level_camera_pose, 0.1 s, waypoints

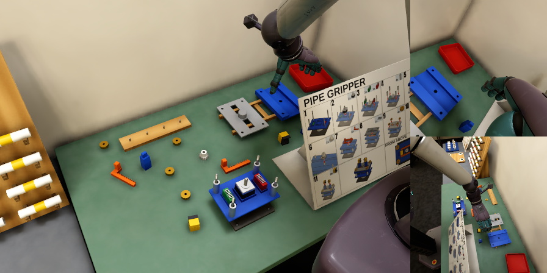R 223 596 761, -1 100 3, 73 -1 69, 96, tips 15 -19 119, 21 113 120, 4 113 121, -12 114 118, -28 111 98. Camera 807, 0 73 68, 100 0 0
R556649440499600503573499569096t500500500i500500500m500500500r500500500l500500500

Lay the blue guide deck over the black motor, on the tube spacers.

R561671461499600502579499561096
